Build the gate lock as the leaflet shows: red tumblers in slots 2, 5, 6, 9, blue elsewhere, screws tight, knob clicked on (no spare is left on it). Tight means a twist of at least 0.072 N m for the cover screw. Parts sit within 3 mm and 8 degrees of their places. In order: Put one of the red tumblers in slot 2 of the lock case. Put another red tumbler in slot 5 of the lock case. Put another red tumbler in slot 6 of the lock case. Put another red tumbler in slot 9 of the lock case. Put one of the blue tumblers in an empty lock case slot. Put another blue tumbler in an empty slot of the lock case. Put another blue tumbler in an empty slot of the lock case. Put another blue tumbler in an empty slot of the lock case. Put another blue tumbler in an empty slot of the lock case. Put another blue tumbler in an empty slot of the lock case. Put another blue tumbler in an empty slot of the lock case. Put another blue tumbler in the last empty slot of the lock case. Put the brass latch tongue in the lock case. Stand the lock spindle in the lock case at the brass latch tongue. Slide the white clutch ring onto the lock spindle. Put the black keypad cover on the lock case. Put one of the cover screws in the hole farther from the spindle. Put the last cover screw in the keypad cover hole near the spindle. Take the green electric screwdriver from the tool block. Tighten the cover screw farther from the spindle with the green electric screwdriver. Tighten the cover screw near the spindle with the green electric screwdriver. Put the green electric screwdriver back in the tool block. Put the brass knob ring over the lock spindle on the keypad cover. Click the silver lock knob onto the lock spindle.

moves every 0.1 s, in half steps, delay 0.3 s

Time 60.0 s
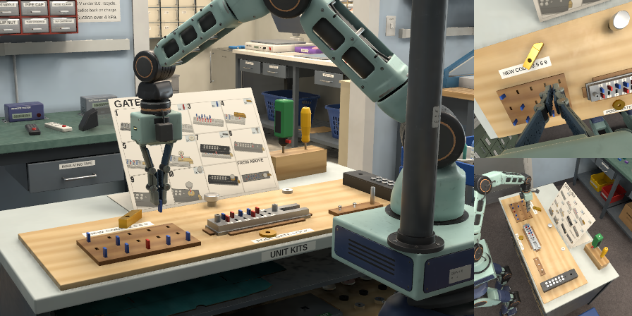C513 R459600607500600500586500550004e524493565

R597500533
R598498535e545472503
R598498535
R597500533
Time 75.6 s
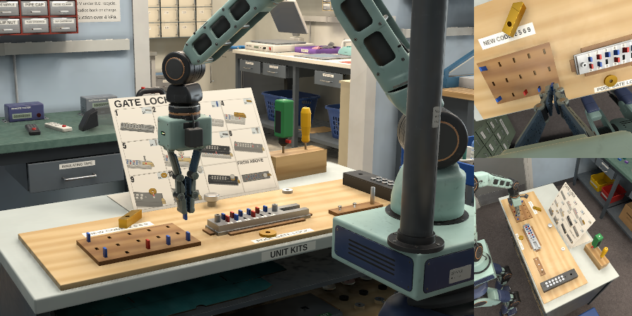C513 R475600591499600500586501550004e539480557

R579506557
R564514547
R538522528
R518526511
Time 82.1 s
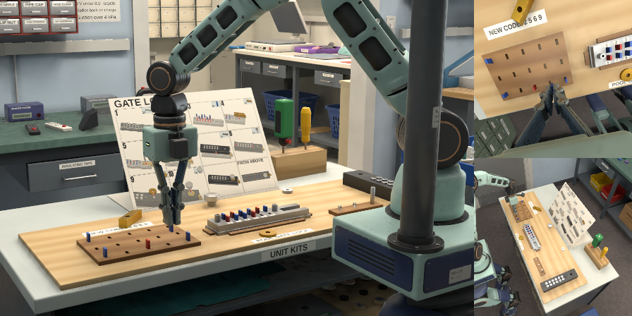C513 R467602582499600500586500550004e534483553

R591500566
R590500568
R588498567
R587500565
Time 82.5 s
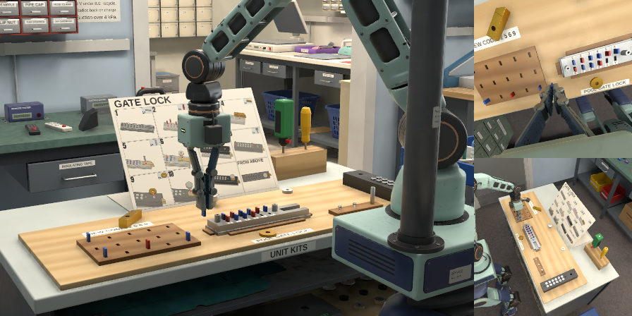C513 R484599595499600500586501550004e545477558

R580506559
R564514549e509498515
R540522531e493504511
R516526510e485508509
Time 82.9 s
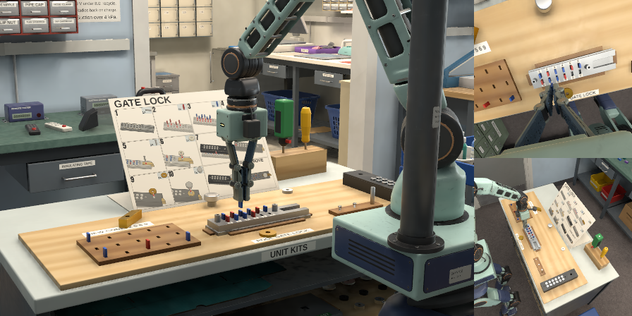C513 R504599610499600500586501550004e553474563

R503520503e486506505
R500512502
R500506500
hold
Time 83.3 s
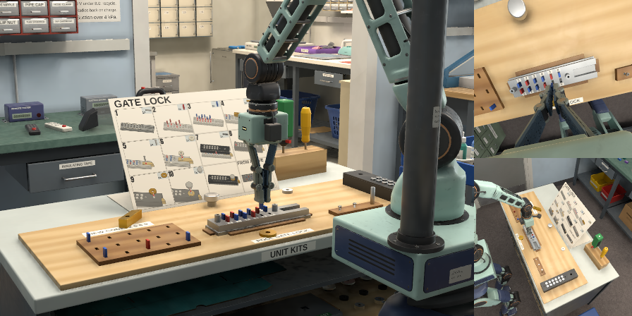C513 R513604617500600500586500550004e553475566

hold
hold
hold
hold
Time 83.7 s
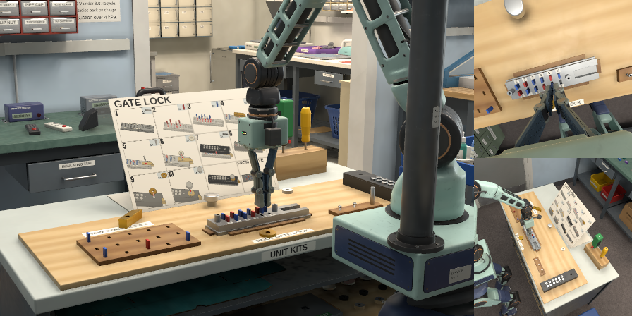C513 R513605617500600500586500550004e552475566

R500502498
R500506498
R500510500
R500512500
R500512500
R500512498
R500512498
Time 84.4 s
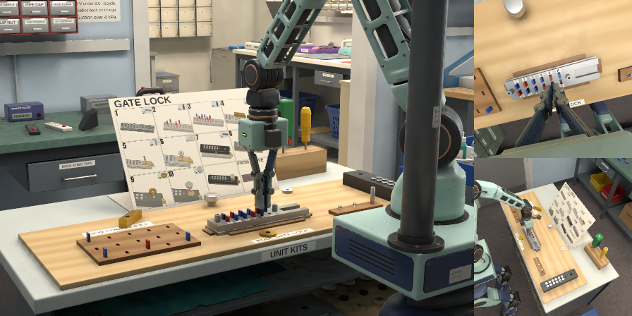C513 R513606617500600500586500550004e551475567

R500512498
R500510498
hold
hold
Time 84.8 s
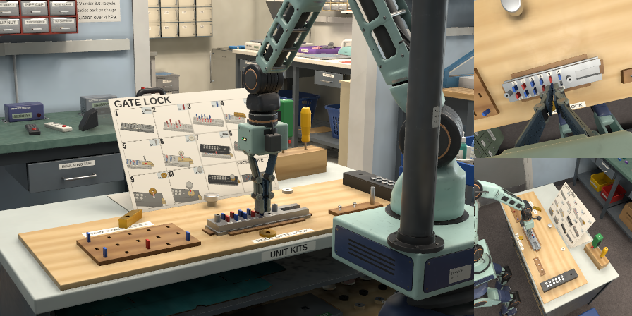C513 R513609617500600501586500550004e550476567

R500500498498500500510
R500500498498500500503
hold
hold
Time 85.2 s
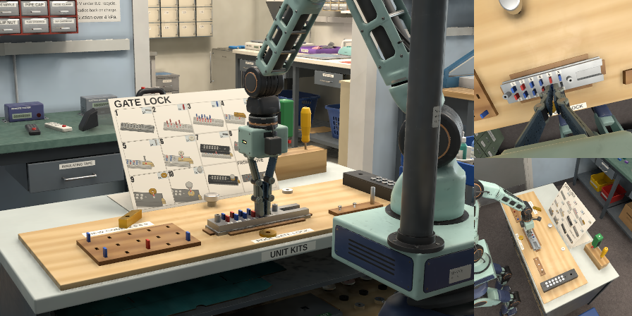C513 R513610617500600501586500550004e549477568

hold
hold
hold
R500482500
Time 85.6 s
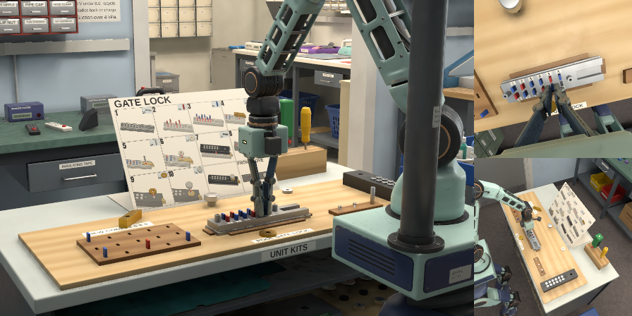C513 R513610617500600500586500550008e549477568

R496466499502500500516
R483462485
R464472470500500500500
R442486452
R428496441
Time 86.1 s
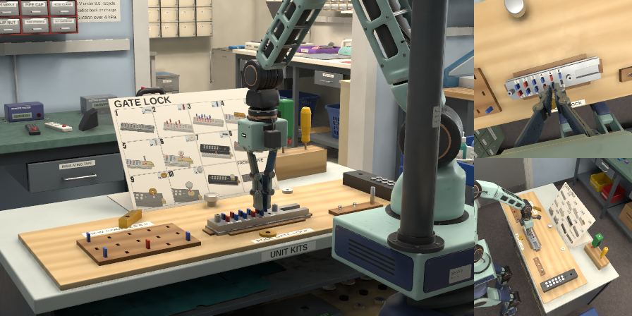C513 R513605616500600500586500550008e551475567

R421500435
R420500434
R420502433
R422502433
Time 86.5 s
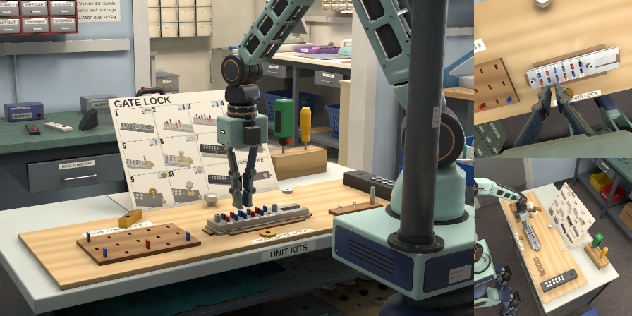C513 R500603605500600500586500550017e550475562

R429506439
R437512447e462520478
R457528467e463522484
R480542483
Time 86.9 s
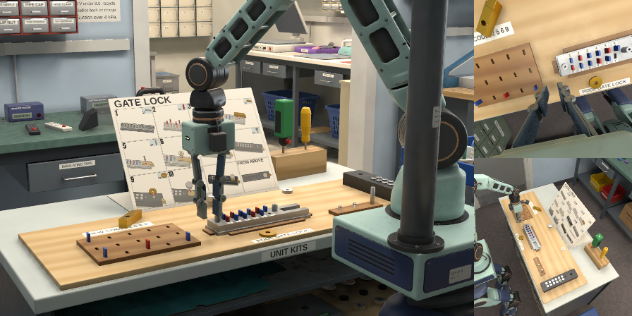C513 R482603591500600501586500550024e543478557

R493540494
R500526500
R502514500
R500504500
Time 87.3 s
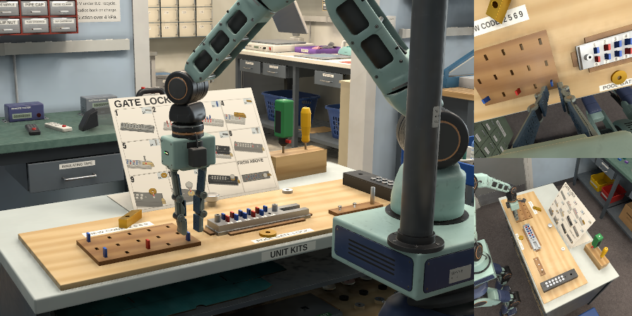C513 R474610584500600500586500550024e535483554

hold
hold
R500500500500500500476
hold
hold
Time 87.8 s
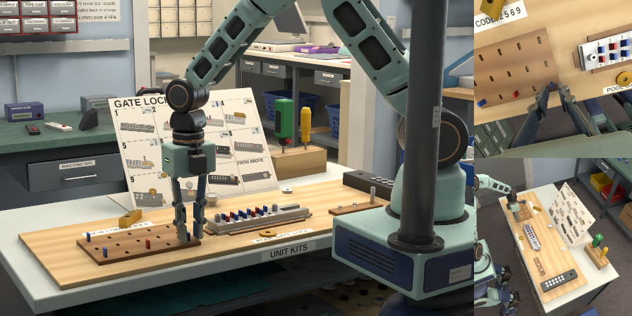C513 R474612584500600500586500550024e533484554

hold
hold
hold
hold
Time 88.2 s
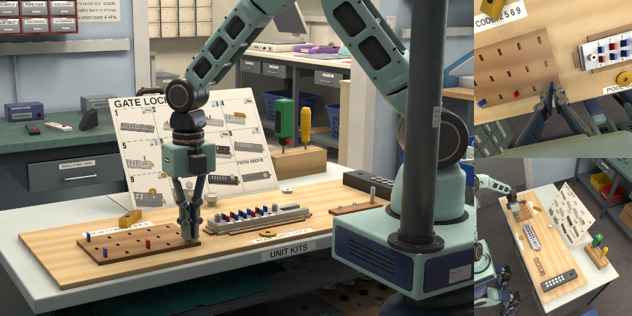C513 R474612584500600500586500550004e533484554

hold
R500482500
R502464500
R509448506
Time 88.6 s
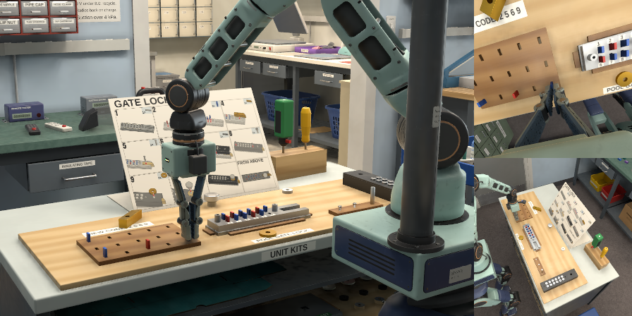C513 R474612584500600500586500550004e533484554

R520444517
R545458536
R569480552
R581494562
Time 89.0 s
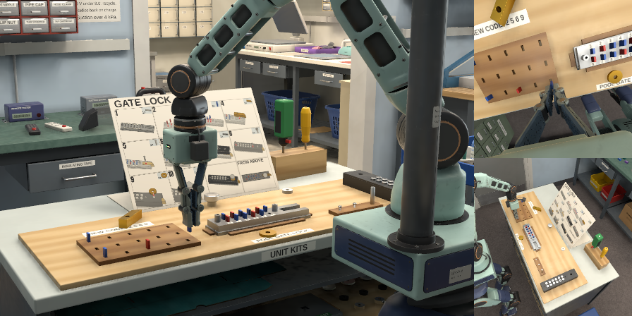C513 R476604585499600500586500550004e537481554

R583498564
R583500564
R583500564
R583500564
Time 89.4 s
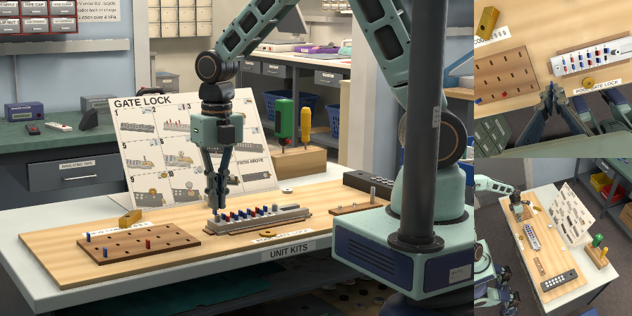C513 R491599597499600500586501550004e547476557

R580500561
R569508554
R555516543
R533524525e489506510
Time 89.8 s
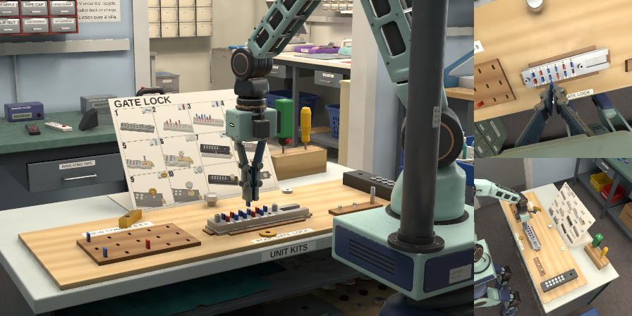C513 R509600611499600500586501550004e555473562

R512524509e482508506
R501518502
R502512500
hold
